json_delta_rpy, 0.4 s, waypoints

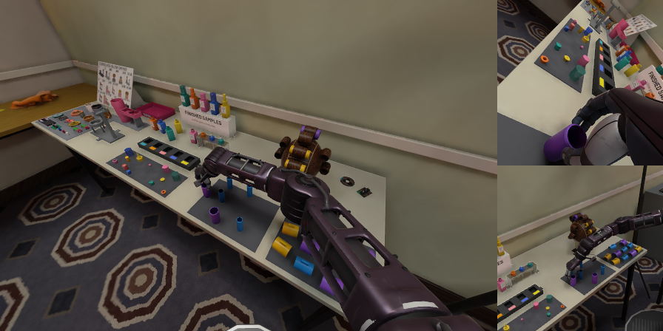R 592 160 825, 0 0 -100, 71 70 0, 27, tips 13 21 104, 20 60 105, 5 61 105, -8 34 54, -18 33 49. Base. Head 0 42. Camera 135 -1 1337, 74 -1 -67, -1 -100 0

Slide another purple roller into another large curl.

{"arm": {"position": {"x": -1.8, "y": -12.2, "z": 44.4}, "rotation": {"roll": 4.5, "pitch": -2.0, "yaw": -1.1}, "grip": 0.15, "thumb": {"thumb_x": 0.1, "thumb_y": 9.6, "thumb_z": -2.0}, "index": {"index_x": 0.0, "index_y": -5.8, "index_z": -0.8}, "middle": {"middle_x": 0.1, "middle_y": -5.8, "middle_z": -1.8}, "ring": {"ring_x": 0.1, "ring_y": 0.0, "ring_z": -3.4}, "little": {"little_x": 0.5, "little_y": 0.0, "little_z": -3.2}}, "base": {"forward": -0.1, "left": 0.0, "turn_left": 0.0}}
